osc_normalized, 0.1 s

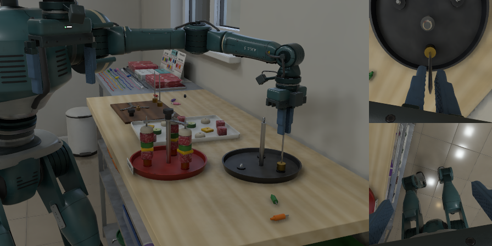R 346 -69 333, 0 0 -100, 0 -100 0, 110. L 534 503 136, 0 0 -100, 27 96 0, 14. Base. Camera 1041 -521 499, -62 72 -30, 76 65 0

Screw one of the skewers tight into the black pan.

[0.000, 0.000, 0.000, 0.000, 0.000, 0.000, -1.00, 0.000, 0.000, 0.000, 0.000, 0.000, 0.000, 0.96, 0.000, 0.000, 0.000]
